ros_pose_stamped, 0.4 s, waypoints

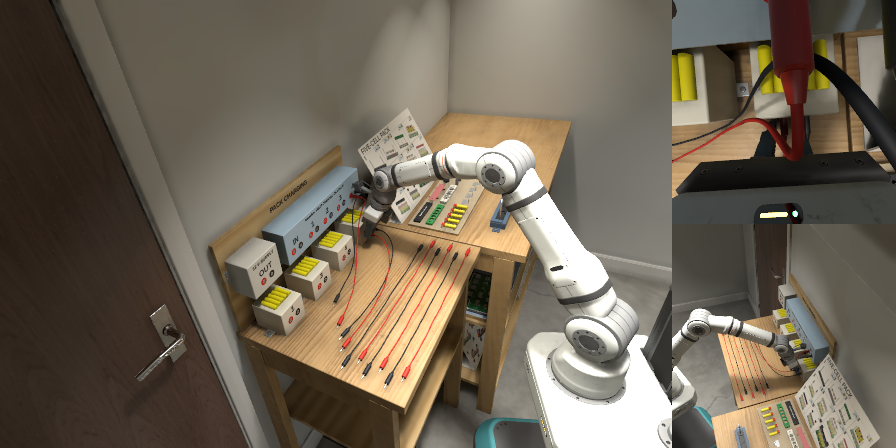R 594 -417 45, 32 -14 -94, -38 -92 0, 21. Base. Camera 454 681 821, 18 -81 -55, -98 -14 -12
pose: {position: {x: 0.5940, y: -0.4173, z: 0.0450}, orientation: {x: 0.965, y: -0.192, z: 0.174, w: 0.036}}
gripper: {position: 0.0206}
base: {forward: 0.0000, left: 0.0000, turn_left: 0.000}

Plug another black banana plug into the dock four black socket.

pose: {position: {x: 0.5883, y: -0.4153, z: 0.0564}, orientation: {x: 0.967, y: -0.183, z: 0.175, w: 0.034}}
base: {forward: 0.0002, left: 0.0000, turn_left: 0.000}
